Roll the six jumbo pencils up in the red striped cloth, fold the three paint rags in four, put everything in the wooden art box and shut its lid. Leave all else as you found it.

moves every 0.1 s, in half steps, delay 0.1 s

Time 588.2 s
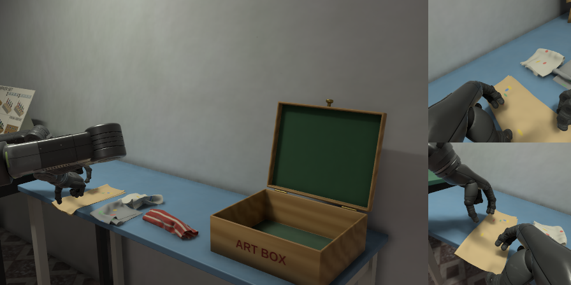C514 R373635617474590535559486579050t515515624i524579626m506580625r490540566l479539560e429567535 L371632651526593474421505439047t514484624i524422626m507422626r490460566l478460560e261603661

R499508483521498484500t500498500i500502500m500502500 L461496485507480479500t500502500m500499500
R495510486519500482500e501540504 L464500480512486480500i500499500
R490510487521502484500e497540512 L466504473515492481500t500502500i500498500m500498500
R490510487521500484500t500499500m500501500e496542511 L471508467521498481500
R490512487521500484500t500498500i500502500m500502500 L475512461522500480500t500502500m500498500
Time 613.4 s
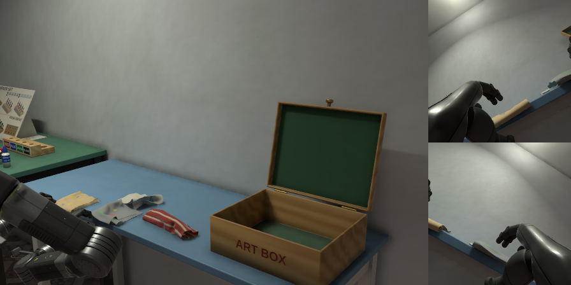C514 R396648581546533582521406526065t515507624i524587625m507587625r490540566l478539560e429624497 L355648615572534561479594473065t515493624i524413625m507413625r490459566l478461559e245636610

hold
R500498500
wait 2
R504498505498500501500 L504496502498500501500
R509496511497500502500 L508494507
R514492517496500505500 L514490515496500505500
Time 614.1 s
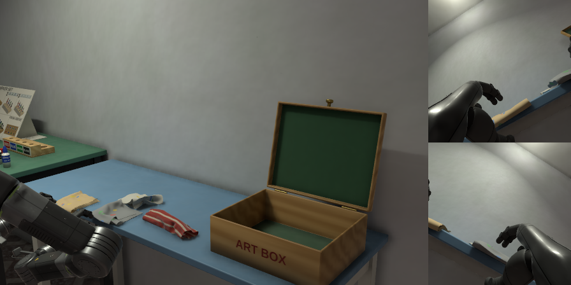C514 R396648582546534582522406527065t515507624i524587625m507587625r490540566l478539560e430624496 L355648615572534560478594473065t515493624i524413625m507413625r490459566l478461559e245636610

R518490519495500506500 L518490519495500506500
R518490524494500505500 L519488521494500505500
R518490524494500505500 L518490519494502505500
R518490524494498505500 L519490521494500505500
R520490522494498505500e512480509 L519492521495500506500
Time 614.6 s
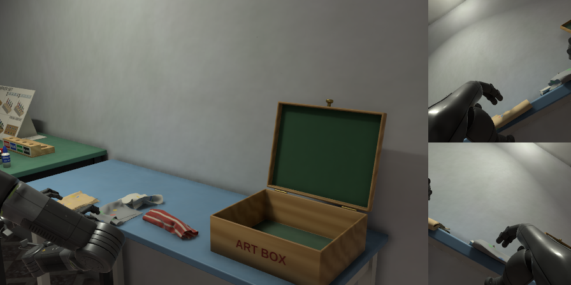C514 R401646588544540580526409531065t515507624i524587625m507587625r490540566l478539560e432620497 L360646620571540558474591468065t515493624i524413625m507413625r490459566l478461559e247635613

R520494522495500504500e509482511 L518496519495500506500
R518500524496500505500e506488511 L516500521495500504500
R516506521495500504500 L515506519495500504500
R514510517495500504500 L514512515
R510516513 L509516508e509500505
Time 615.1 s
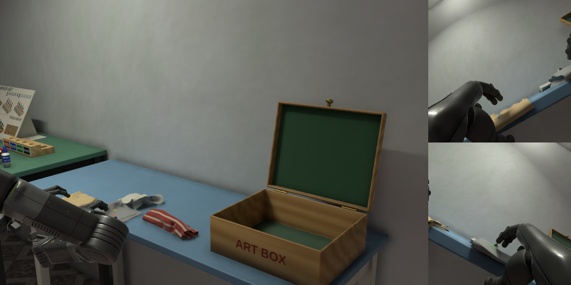C514 R405647593542545579529411536065t515507624i524587625m507587625r490540566l478539560e433617499 L364647626569546556470589464065t515493624i524413625m507413625r490459566l478461559e250635615

R506522508 L502522503
R501524502 L500522500
R500522500 L500520500
R499516498 L499516498
R499510498 L499512498
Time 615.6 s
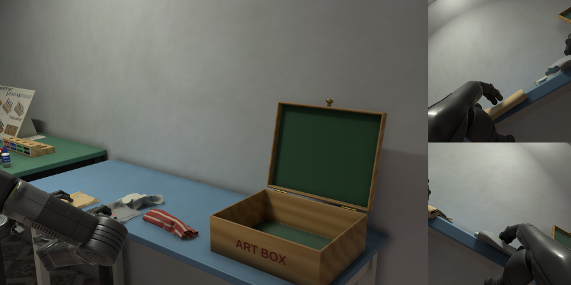C514 R407653595541546578530412536065t515507624i524587625m507587625r490540566l478539560e432619500 L365652627569546556470589464065t515493624i524413625m507413625r490459566l478461559e251636615

R499504498
hold
Lm499502500
hold
Ri499500500m499499500
R500502500 L500500500498500501500
R502502499498500501500m499498500 L498502501m500503500
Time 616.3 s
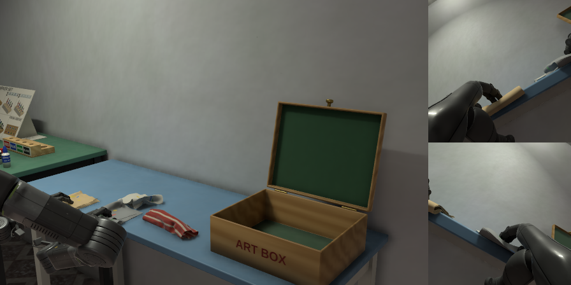C514 R406654595542546579530412536066t515507624i523588625m506588625r490540566l478539560e432620500 L365654626569546556470588464066t515493624i524412625m506411625r490459566l478461559e251636614

R499502496 Li499501501
R497502492m500497500 L496502498
R491502489 L494502495497500500500m500504500
R489502486i500498501m500496500 L491502492i500502500
R488502484m500495500e500502500 L493500491i500503500
